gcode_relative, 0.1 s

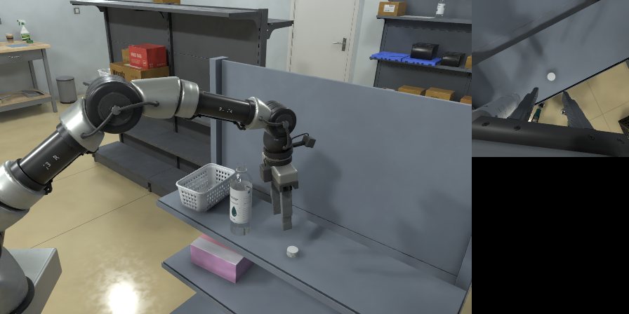R 646 211 129, 12 3 -99, 17 -98 -1, 60. Camera 467 -586 674, 7 90 -42, 100 -7 1

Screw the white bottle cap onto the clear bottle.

G91 G1 X7.6 Y1.5 Z-16.5 A-0.5 B1.4 C0.1 S60.3
